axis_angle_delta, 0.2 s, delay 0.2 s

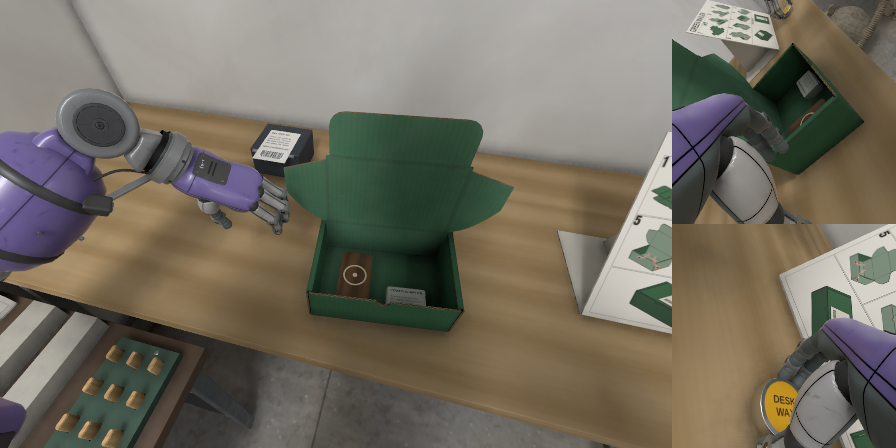R 395 -537 20, 14 -10 -98, 69 72 2, 56, tips 15 11 124, 21 82 125, 4 83 125, -12 83 121. L 442 223 138, 24 -2 -97, -14 99 -5, 68, tips 15 -5 124, 21 -88 125, 4 -88 125, -13 -89 121. Base. Camera 169 19 505, 63 16 -76, 24 -97 0

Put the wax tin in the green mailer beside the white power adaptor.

right position: 0.0 0.0 0.0; gripper: 3.6; thumb: 0.0 0.3 0.0; index: 0.0 -0.6 0.0; middle: 0.0 -0.6 0.0; ring: 0.0 -0.8 0.0
left position: 0.0 0.0 0.0; gripper: 6.8; thumb: 0.0 0.0 0.0; index: 0.0 0.0 0.0; middle: 0.0 -0.1 0.0
